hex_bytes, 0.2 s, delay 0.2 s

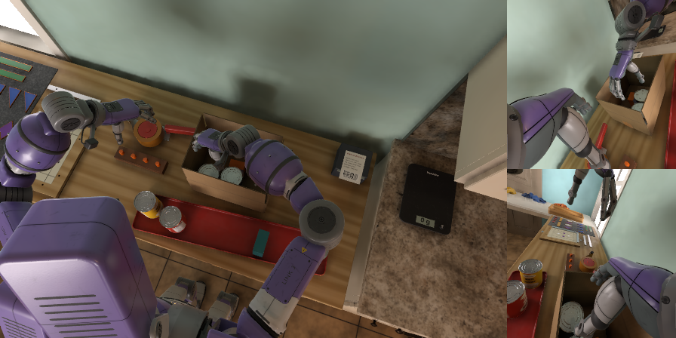R -136 967 389, -15 98 -16, -72 0 69, 82, tips 15 -2 124, 21 96 126, 4 96 125, -13 95 121. L -324 850 426, 0 100 0, -76 0 -64, 92, tips 15 7 124, 21 -101 126, 4 -100 126, -13 -101 121. Base. Camera 1219, 1 94 34, 100 -1 0

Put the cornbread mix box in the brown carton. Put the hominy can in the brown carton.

7856577E7846757ADF24E8008008008008008008008008008008008007C885B9EE8038675F709D800800800800800800800800800800800800800800800
